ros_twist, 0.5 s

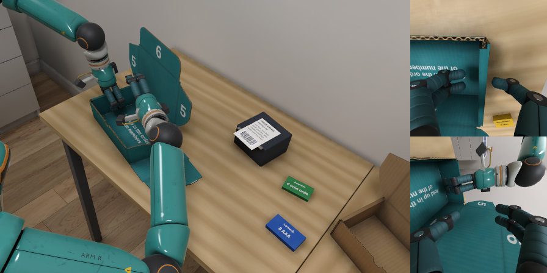R 528 47 161, 23 95 -20, -3 21 98, 62, tips 0 -43 143, 12 37 140, -12 37 140. L 516 178 37, 13 -4 -99, 7 100 -4, 42, tips 0 30 131, 12 -29 133, -12 -29 132. Base. Camera 168 -622 768, 48 51 -71, 78 -62 8

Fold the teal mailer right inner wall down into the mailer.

right_twist: {linear: {x: -0.013, y: -0.137, z: -0.057}, angular: {x: -0.86, y: 0.24, z: 0.15}}
right_gripper: {position: 0.041}
right_thumb: {thumb_x: 0.000, thumb_y: 0.017, thumb_z: -0.006}
right_index: {index_x: 0.000, index_y: -0.013, index_z: -0.006}
right_middle: {middle_x: 0.000, middle_y: -0.012, middle_z: -0.006}
left_twist: {linear: {x: 0.003, y: -0.018, z: -0.006}, angular: {x: 0.03, y: 0.10, z: 0.04}}
left_gripper: {position: 0.073}
left_thumb: {thumb_x: 0.000, thumb_y: 0.021, thumb_z: 0.024}
left_index: {index_x: 0.000, index_y: -0.013, index_z: 0.016}
left_middle: {middle_x: 0.000, middle_y: -0.013, middle_z: 0.016}
cmd_vel: {linear: {x: 0.000, y: 0.000}, angular: {z: 0.000}}
